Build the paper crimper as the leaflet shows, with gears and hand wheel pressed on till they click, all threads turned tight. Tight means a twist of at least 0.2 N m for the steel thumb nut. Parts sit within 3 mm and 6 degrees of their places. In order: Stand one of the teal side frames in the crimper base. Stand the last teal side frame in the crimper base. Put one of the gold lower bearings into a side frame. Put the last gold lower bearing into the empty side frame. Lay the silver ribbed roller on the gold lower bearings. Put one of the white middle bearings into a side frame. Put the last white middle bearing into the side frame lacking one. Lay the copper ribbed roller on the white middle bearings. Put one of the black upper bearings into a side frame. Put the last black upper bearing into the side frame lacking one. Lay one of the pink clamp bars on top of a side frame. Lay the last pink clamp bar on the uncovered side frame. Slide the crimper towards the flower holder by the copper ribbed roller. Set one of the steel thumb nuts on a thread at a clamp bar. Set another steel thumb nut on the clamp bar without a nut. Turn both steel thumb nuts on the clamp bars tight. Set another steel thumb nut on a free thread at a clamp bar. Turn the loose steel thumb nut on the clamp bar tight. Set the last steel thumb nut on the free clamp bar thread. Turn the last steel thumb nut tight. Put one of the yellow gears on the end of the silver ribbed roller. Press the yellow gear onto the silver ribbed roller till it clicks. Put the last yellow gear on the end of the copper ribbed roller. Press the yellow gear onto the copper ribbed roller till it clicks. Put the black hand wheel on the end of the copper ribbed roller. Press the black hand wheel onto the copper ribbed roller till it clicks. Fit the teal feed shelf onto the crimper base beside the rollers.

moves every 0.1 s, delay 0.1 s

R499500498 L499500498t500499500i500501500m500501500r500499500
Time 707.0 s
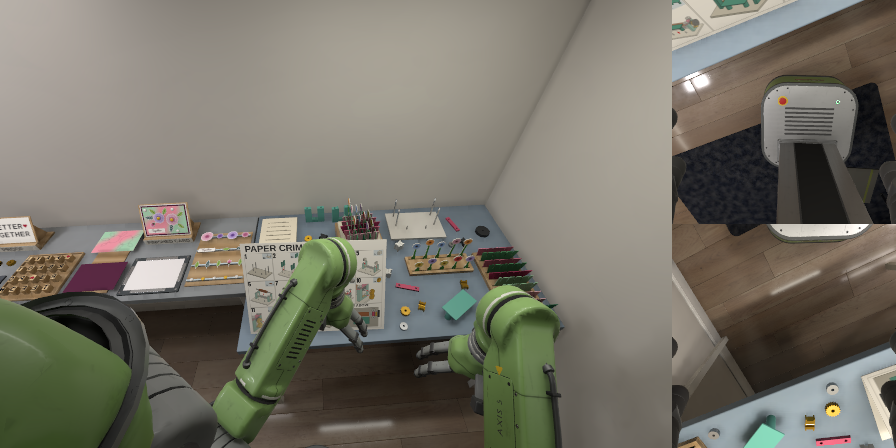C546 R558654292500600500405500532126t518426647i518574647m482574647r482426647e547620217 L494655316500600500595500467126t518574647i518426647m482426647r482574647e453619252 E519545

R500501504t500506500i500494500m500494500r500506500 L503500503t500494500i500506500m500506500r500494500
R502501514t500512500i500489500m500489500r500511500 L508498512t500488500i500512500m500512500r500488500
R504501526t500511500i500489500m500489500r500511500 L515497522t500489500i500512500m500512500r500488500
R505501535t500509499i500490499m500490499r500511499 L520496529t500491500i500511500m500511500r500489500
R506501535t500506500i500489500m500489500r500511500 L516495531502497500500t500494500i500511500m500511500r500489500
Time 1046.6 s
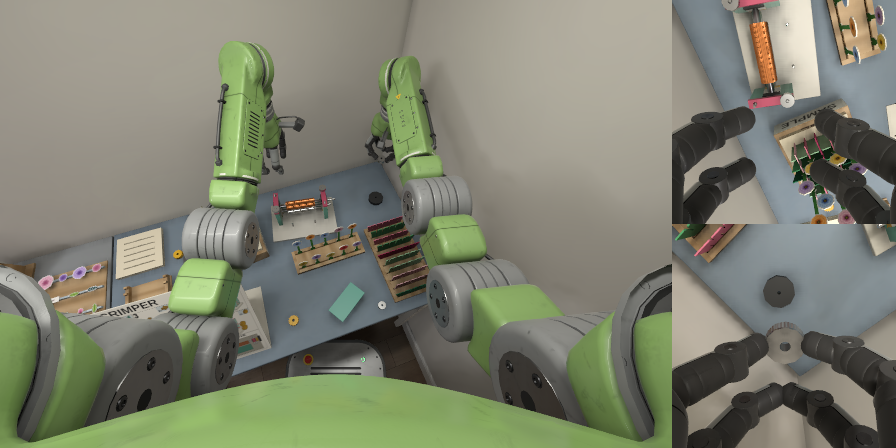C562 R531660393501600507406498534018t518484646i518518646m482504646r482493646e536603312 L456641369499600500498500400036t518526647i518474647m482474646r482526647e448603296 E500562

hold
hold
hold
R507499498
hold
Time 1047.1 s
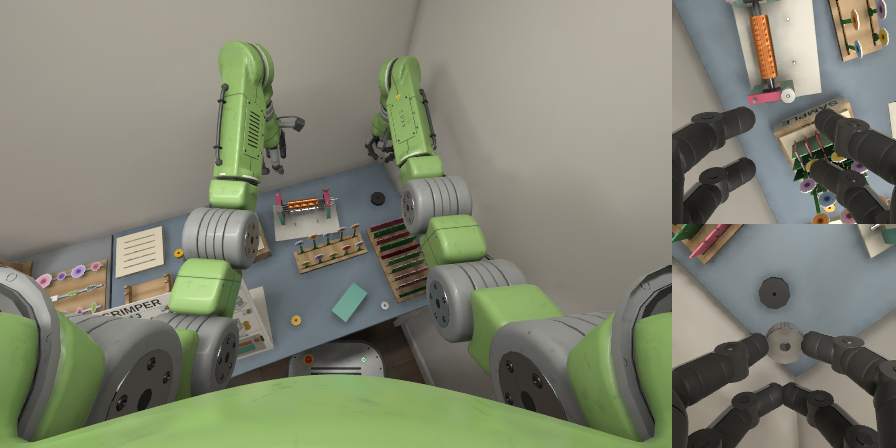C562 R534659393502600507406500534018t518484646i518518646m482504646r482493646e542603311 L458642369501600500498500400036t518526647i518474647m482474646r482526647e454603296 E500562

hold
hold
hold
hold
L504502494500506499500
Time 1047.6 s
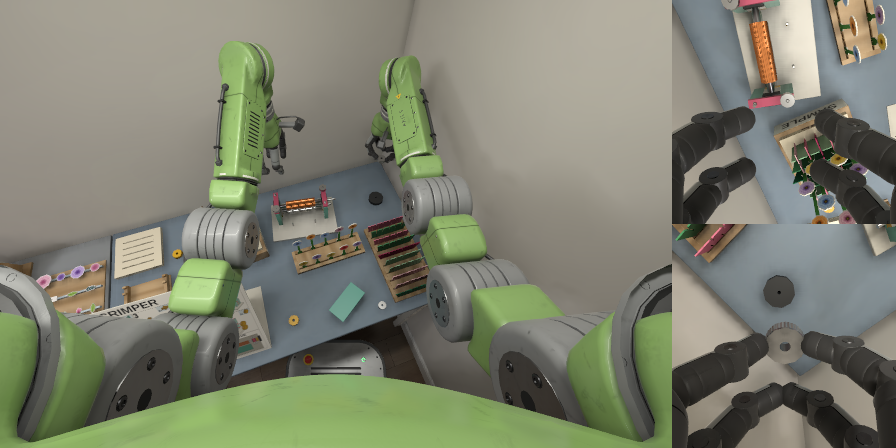C562 R533659393502600507406499534018t518484646i518518646m482504646r482493646e540603312 L458641369500600500498500400036t518526647i518474647m482474646r482526647e452603296 E500562

L514508487501512499500e504503489
L526517477501519499500
L534525469501524499500
L537530462502529499500
L538533459502533499500
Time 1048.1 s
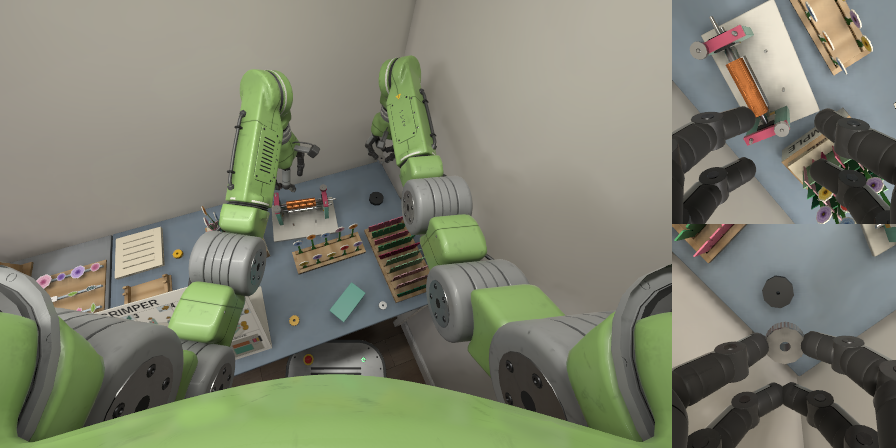C562 R533659393502600507406499534018t518484646i518518646m482504646r482493646e540603312 L471652357502600502462502408036t518526647i518474647m482474646r482526647e456611283 E500562

L538534457502536499500
L537534456502537498500
L537533455503538498500
L537533454503539498500
L536533454504541498500
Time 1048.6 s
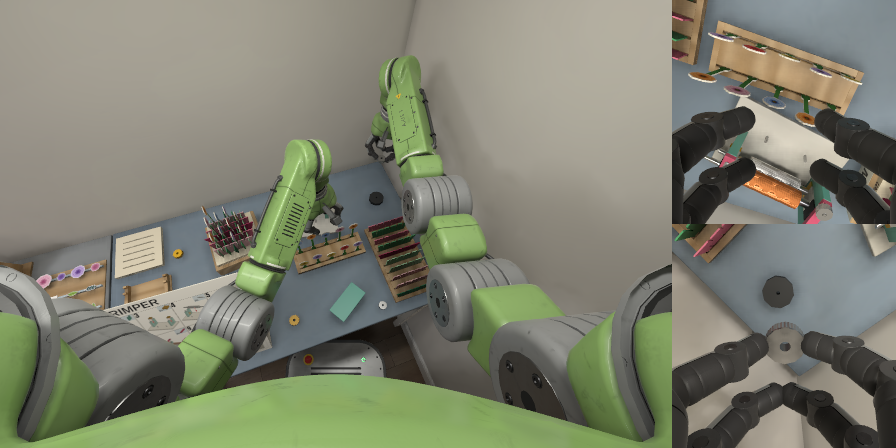C562 R534659394502600507406499534018t518484646i518518646m482504646r482493646e540603312 L490668337505600504416507447036t518526647i518474647m482474646r482526647e457621267 E500562

L536533455505542498500
L537534456506542497500
L538535458507542497500
L539535460508542497500
L540536462509541498500
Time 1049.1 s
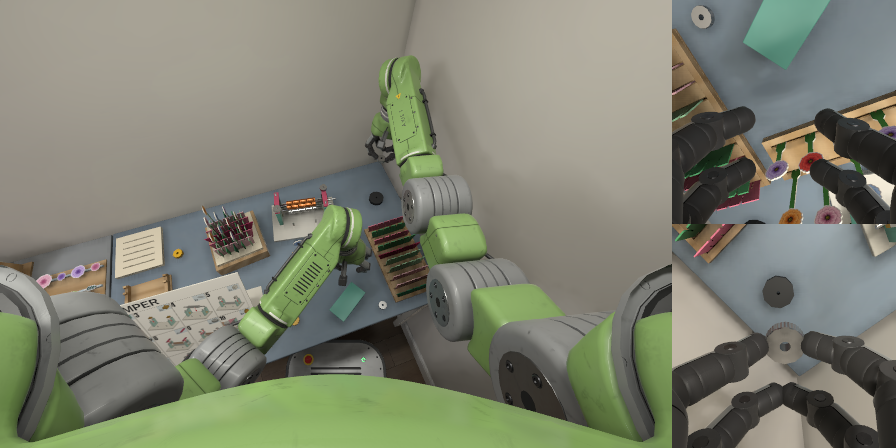C562 R534659394502600507406499534018t518484646i518518646m482504646r482493646e540603312 L512688313514599508405511530036t518526647i518474647m482474646r482526647e452631249 E500562

L541537466509539498500
L542536471509536498500
L538532477508531498500
L533528482507526498500
L525523488506519499500
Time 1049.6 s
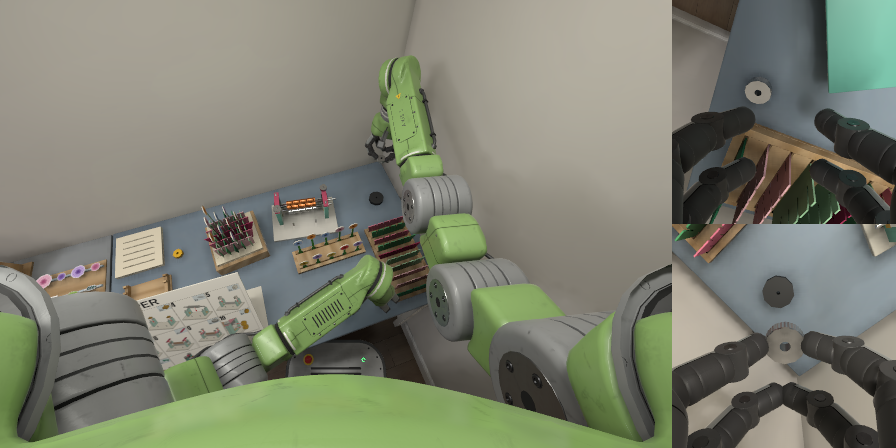C562 R533659394502600507406499534018t518484646i518518646m482504646r482493646e540603312 L532706298522597512441503580036t518526647i518474647m482474646r482526647e454635249 E500562

L517518493505514499500
L509515497
L503513499501502499500
hold
L499502499
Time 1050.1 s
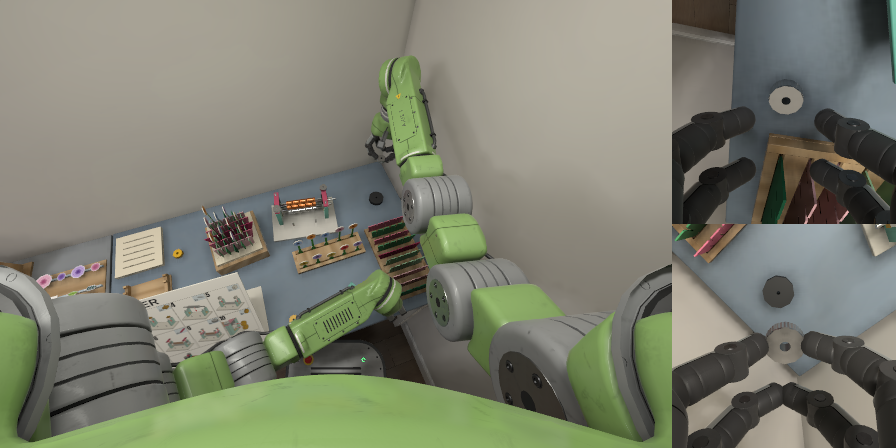C562 R533659394502600507406499534018t518484646i518518646m482504646r482493646e540603312 L537714297524596514452500588036t518526647i518474647m482474646r482526647e457637250 E500562

L499500499500500500500
hold
hold
L500503501500496500500
L500506502500491500500
L501509502500490500500
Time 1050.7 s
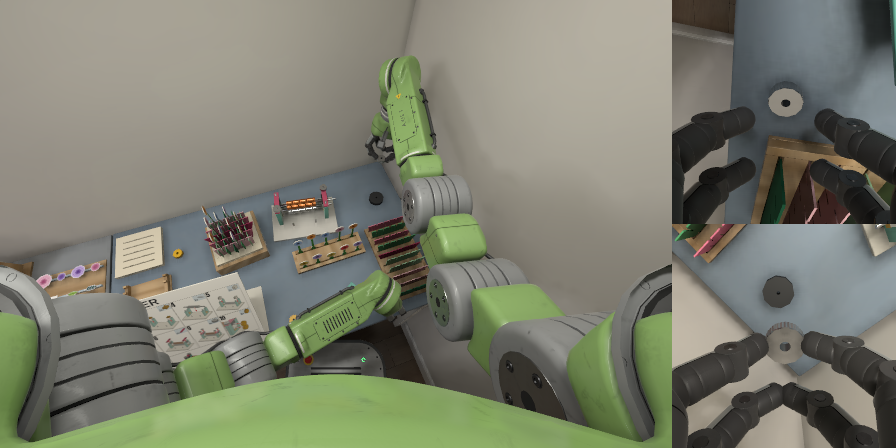C562 R533659394502600507406499534018t518484646i518518646m482504646r482493646e540603312 L537715297524596514448500586036t518526647i518474647m482474646r482526647e457637250 E500562

L501511501500492500500
L500511500
L500508499
L499505499
L499501499500500500500
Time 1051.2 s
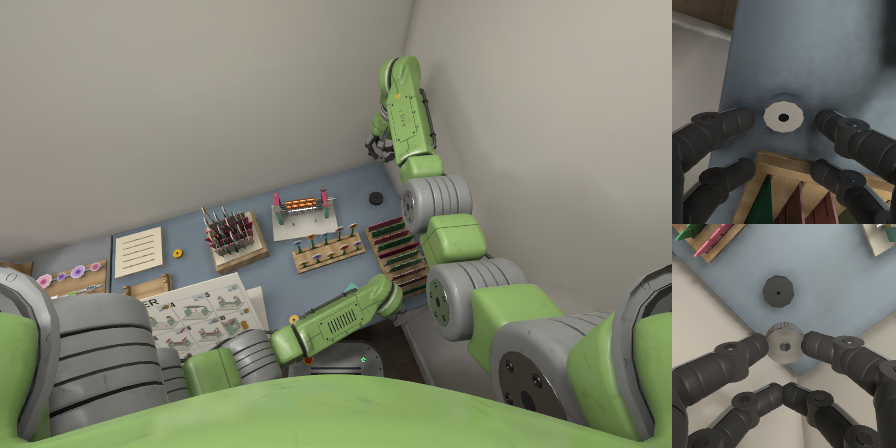C562 R533659394502600507406499534018t518484646i518518646m482504646r482493646e540603312 L537720298522596516441500580036t518526647i518474647m482474646r482526647e459638251 E500562

L499501499
hold
Lt500497500i500503500m500503500r500497500
Lt500495500i500505500m500505500r500495500
L500500499r500495500
Lt500495500i500505500m500505500r500495500
Lt500495500i500505500m500505500r500495500
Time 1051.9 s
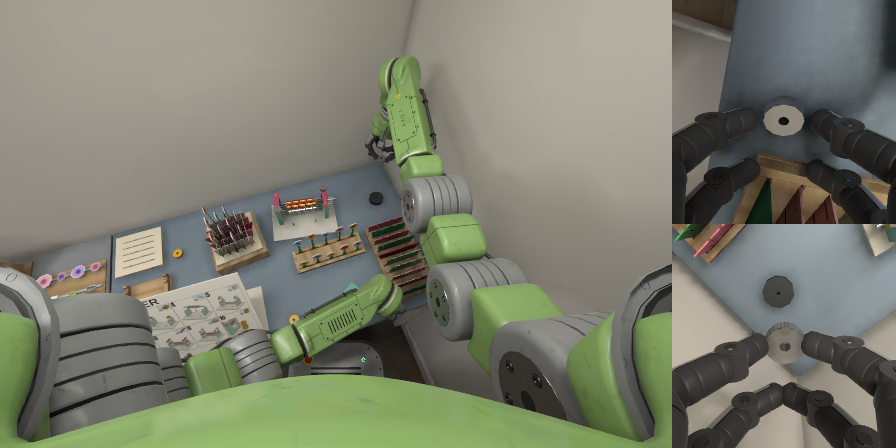C562 R533659394502600507406499534018t518484646i518518646m482504646r482493646e540603312 L537720298522596516440500580028t518522647i518478647m482478646r482521647e459638251 E500562

Lt500495500i500505500m500505500r500495500
Lt500495500i500505500m500505500r500495500
Lt500499500i500501500m500506500r500495500
Lm500501500r500495500
L499501500i500500499r500495500
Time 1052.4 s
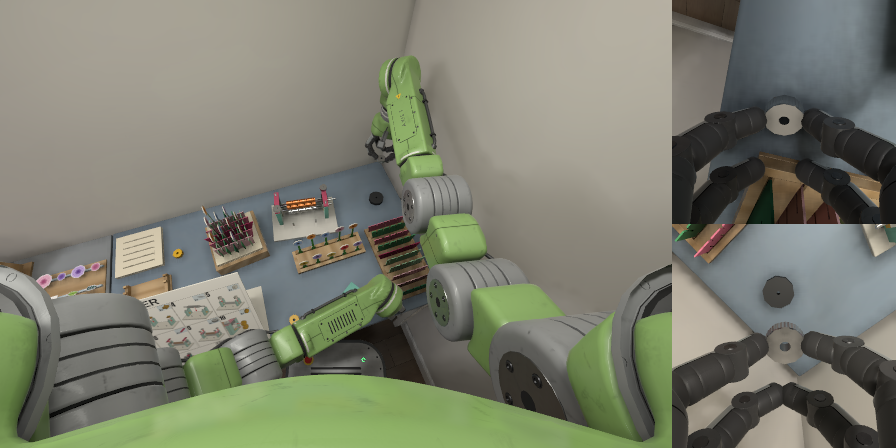C562 R533659394502600507406499534018t518484646i518518646m482504646r482493646e540603313 L538720298522596516441500581021t518518647i518481647m482480647r482514647e459638251 E500562

Lr500495500
Lr500494500
Lr500494500
Lt500498499m500503499r500499499
Lt500494498i500507498m500509497r500495497
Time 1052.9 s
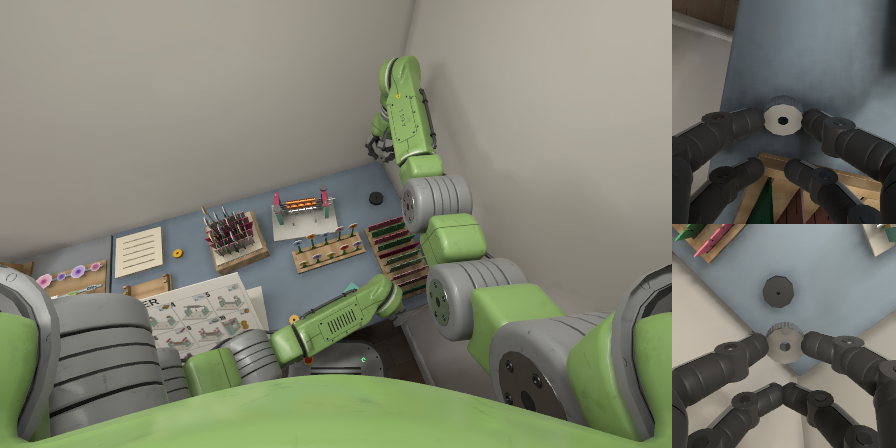C562 R533659394502600507406499534018t518484646i518518646m482504646r482493646e540603313 L537720298522596516441500580022t518518647i518480647m482479647r482507647e459638251 E500562

Lt500491497i500513496m500514495r500490495
Lt500489496i500516494m500518494r500488494
Lm500517494
Li500514495
Lr500499499
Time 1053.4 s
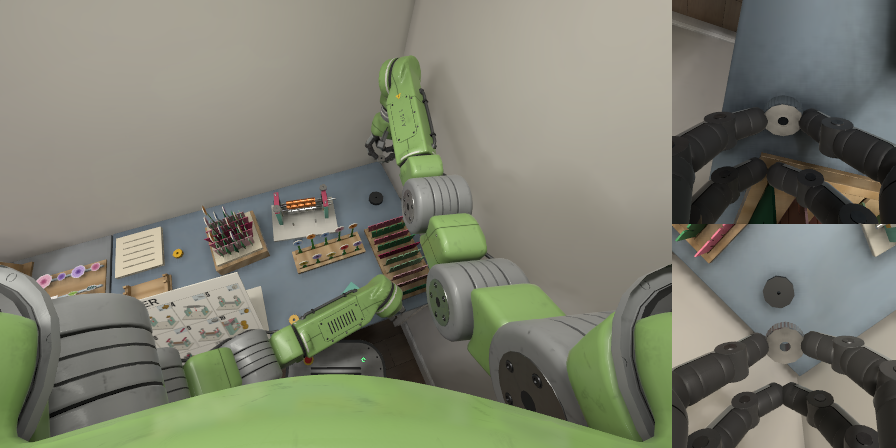C562 R533659394502600507406499534018t518484646i518518646m482504646r482493646e540603313 L537720298522596516441500581018t518516646i518482646m482482646r482495641e459638251 E500562

hold
hold
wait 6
L498491501
L498480501
L499468501500499500500
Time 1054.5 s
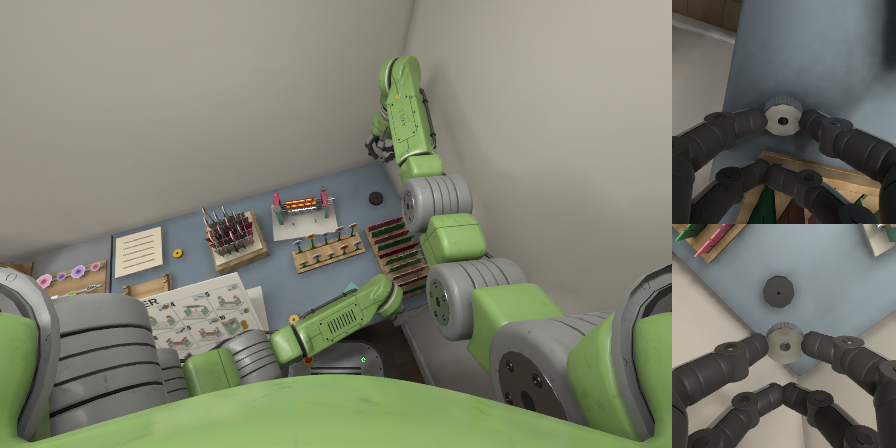C562 R533659394502600507406499534018t518484646i518518646m482504646r482493646e540603313 L537718298522596516441500581018t518516646i518482646m482486645r482497641e459638251 E500562

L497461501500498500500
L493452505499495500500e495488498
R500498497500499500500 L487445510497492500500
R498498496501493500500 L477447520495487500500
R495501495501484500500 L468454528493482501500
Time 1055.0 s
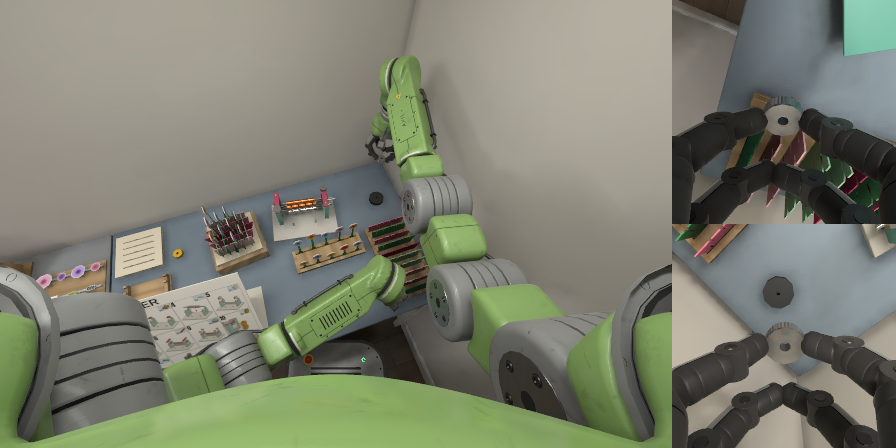C562 R533659393502600507406499533018t518484646i518518646m482504646r482493646e540603312 L533694301521596515434503575018t518516646i518482646m482489644r482499642e455633249 E500562

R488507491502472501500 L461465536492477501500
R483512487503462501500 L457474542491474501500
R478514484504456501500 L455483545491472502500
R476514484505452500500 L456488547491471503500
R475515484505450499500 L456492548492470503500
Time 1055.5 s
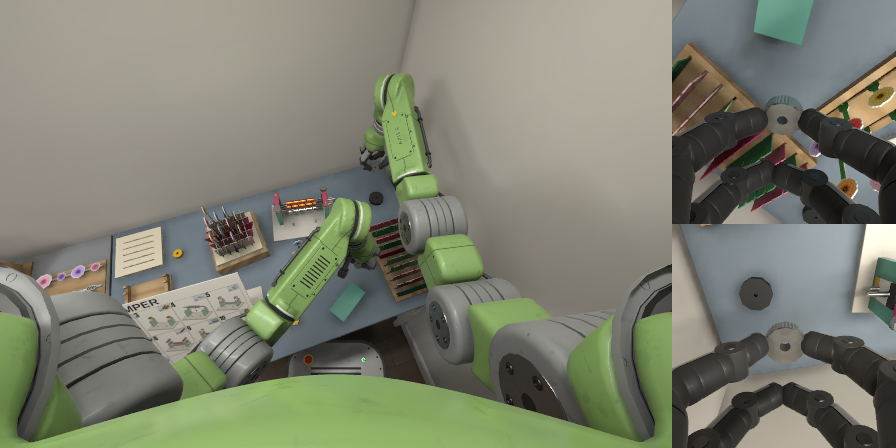C562 R524665387494599512407498463018t518484646i518518646m482504646r482493646e539611304 L510679324514599507406511533013t518514646i518484645m482488645r482499642e457628257 E500562

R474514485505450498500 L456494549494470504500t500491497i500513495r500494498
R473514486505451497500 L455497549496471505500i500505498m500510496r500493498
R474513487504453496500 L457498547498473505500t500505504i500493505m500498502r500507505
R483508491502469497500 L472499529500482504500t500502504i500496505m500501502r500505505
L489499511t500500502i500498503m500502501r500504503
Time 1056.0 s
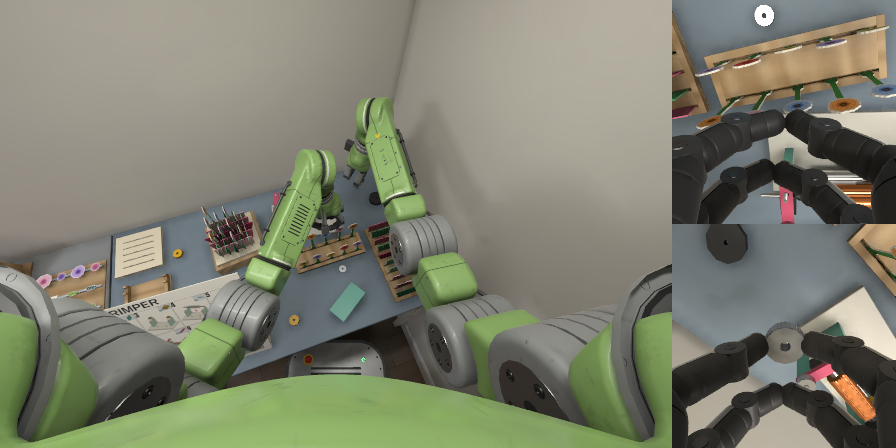C562 R511672381489599511463507407018t518484646i518518646m482504646r482493646e535614298 L489678347506600504401506486004t518510646i518489646m482487646r482503646e459624272 E500562

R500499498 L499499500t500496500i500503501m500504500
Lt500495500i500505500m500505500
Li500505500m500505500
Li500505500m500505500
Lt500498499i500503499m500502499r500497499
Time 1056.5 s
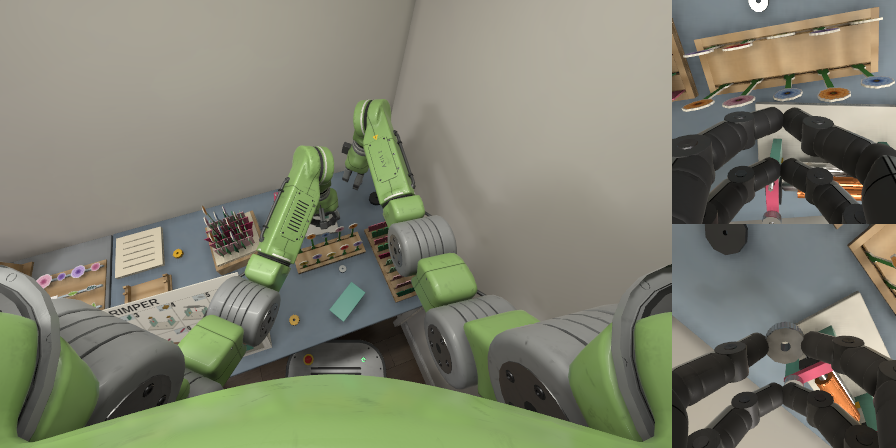C562 R511672381489599511464507407018t518484646i518518646m482504646r482493646e535614298 L488677347505600505401505486000t518506647i518492648m482492647r482506647e459625272 E500562

R500492499 L501499497500505500500t500501499i500499499m500499499r500500499
R500483499 L504498494500512500500t500510500i500491499m500491500r500510500
R503480500500504500500 L508501487500523500500t500518500i500484500m500484500r500519500
R507483503500510500500 L512504480500533500500t500518500i500483500m500484500r500519500
R514490508500522501500 L514506474500541499500
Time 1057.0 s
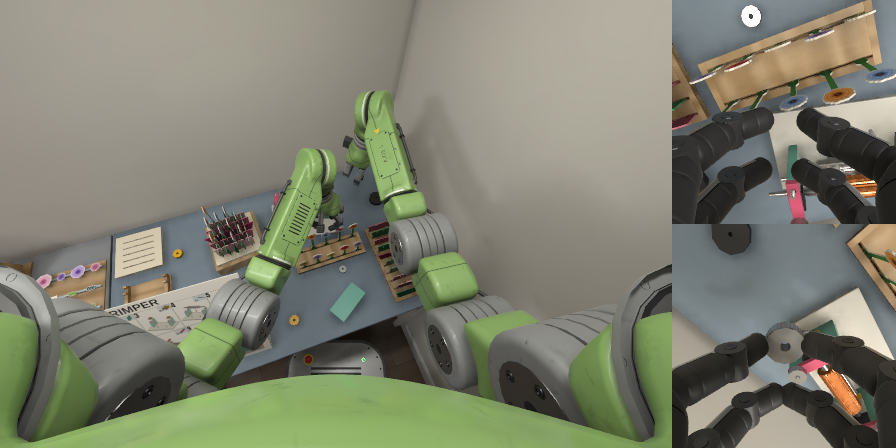C562 R512666381489599512460507409018t518484646i518518646m482504646r482493646e535613298 L491678344506600504401505510020t518519647i518483647m482482647r482517647e459624270 E500562

R520499512500533502500 L515507472500545498500
R522504513500541503500 L514508472500547498500
R520505512499544503500 L513509472500548497500
R517503511498544503500 L512509472501548497500
R515503510497543503500 L510510472502548497500
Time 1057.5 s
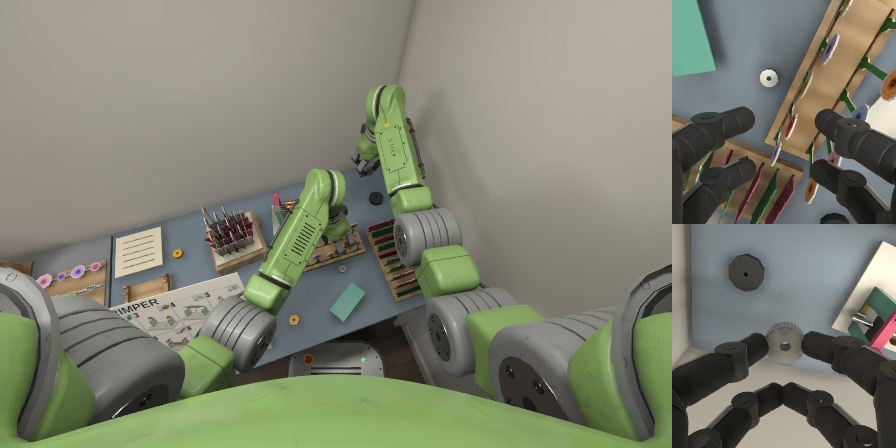C562 R522667388495599516412503453018t518484646i518518646m482504646r482493646e538613301 L498682329510599497441508580036t518526647i518474647m482474647r482526646e458625263 E500562

R513502509496540502500 L508511475502548497500
R511502508495536501500 L507514477502548497500e497497491
R510502508495530501500 L506517481503548497500
R509502507497524500500 L506521484504548498500
R507500505498518500500 L505525490504547499500
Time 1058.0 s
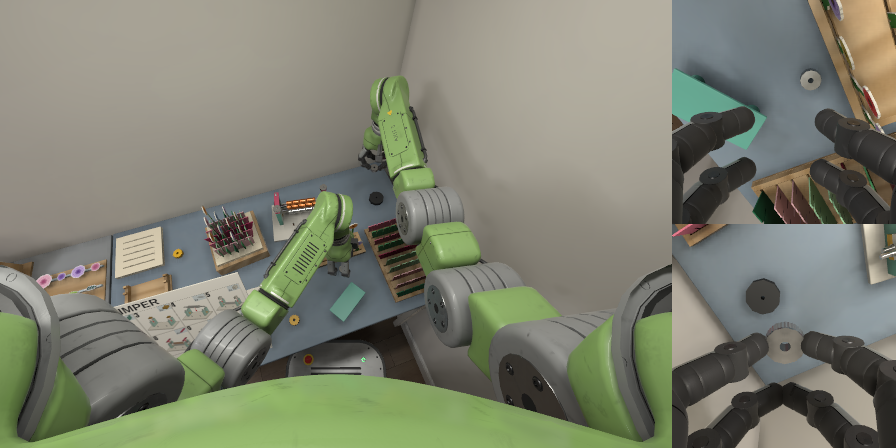C562 R529669394501600509402499520018t518484646i518518646m482504646r482493646e539607311 L503691317510599493534504594036t518526647i518474647m482474647r482526646e456625256 E500562

R505500502499512500500 L504529496504545499500
R503499500499506500500 L504533502504541500500
R501499499500502500500 L504534508503535501500
L503530511503527501500
L502523510502519500500
